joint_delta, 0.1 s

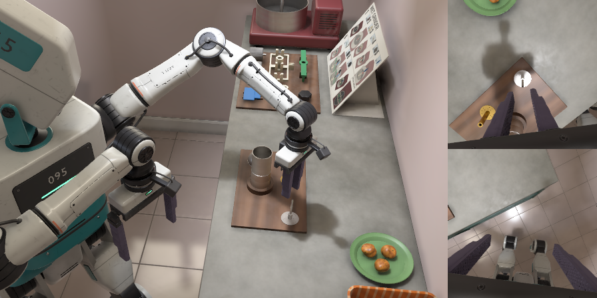R joints 111 1 -79 85 -69 102 -92, 368 61 266, 0 0 -100, 0 -100 0, 128. L joints -36 126 15 82 124 -72 2, 459 499 129, -1 0 -100, 0 -100 0, 34. Torso joints 312. Base. Camera 941 -350 1122, -49 57 -66, 76 65 0

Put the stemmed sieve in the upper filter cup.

R500500501499501501500500 L468508512488505525500500 B500500500
